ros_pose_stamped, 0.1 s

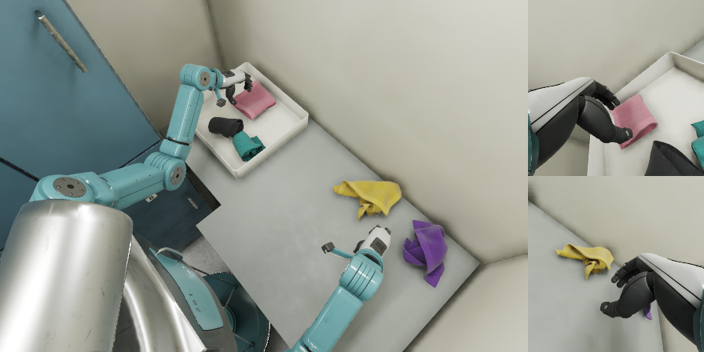R 549 -182 911, 12 14 -98, 99 0 12, 44, tips 15 17 124, 21 76 125, 4 77 126. L 605 440 936, 13 2 -99, -98 -11 -13, 52, tips 15 -13 124, 21 -80 125, 4 -81 125. Base. Camera 258 -181 1744, 23 37 -90, 76 -64 -7
right_pose: {position: {x: 0.5485, y: -0.1816, z: 0.9114}, orientation: {x: -0.702, y: -0.706, z: -0.092, w: 0.009}}
right_gripper: {position: 0.0440}
right_thumb: {thumb_x: 0.0152, thumb_y: 0.0173, thumb_z: 0.1241}
right_index: {index_x: 0.0210, index_y: 0.0761, index_z: 0.1254}
right_middle: {middle_x: 0.0040, middle_y: 0.0765, middle_z: 0.1255}
left_pose: {position: {x: 0.6046, y: 0.4398, z: 0.9362}, orientation: {x: -0.744, y: 0.664, z: -0.045, w: 0.050}}
left_gripper: {position: 0.0523}
left_thumb: {thumb_x: 0.0152, thumb_y: -0.0132, thumb_z: 0.1242}
left_index: {index_x: 0.0208, index_y: -0.0803, index_z: 0.1254}
left_middle: {middle_x: 0.0040, middle_y: -0.0807, middle_z: 0.1253}
base: {forward: 0.0000, left: 0.0000, turn_left: 0.000}

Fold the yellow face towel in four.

right_pose: {position: {x: 0.5531, y: -0.1755, z: 0.8969}, orientation: {x: -0.774, y: -0.622, z: -0.117, w: 0.032}}
right_gripper: {position: 0.0444}
right_thumb: {thumb_x: 0.0152, thumb_y: 0.0174, thumb_z: 0.1241}
right_index: {index_x: 0.0211, index_y: 0.0764, index_z: 0.1258}
right_middle: {middle_x: 0.0047, middle_y: 0.0764, middle_z: 0.1251}
left_gripper: {position: 0.0526}
left_thumb: {thumb_x: 0.0151, thumb_y: -0.0125, thumb_z: 0.1241}
left_index: {index_x: 0.0209, index_y: -0.0808, index_z: 0.1252}
left_middle: {middle_x: 0.0040, middle_y: -0.0808, middle_z: 0.1257}
base: {forward: -0.0001, left: 0.0000, turn_left: 0.000}
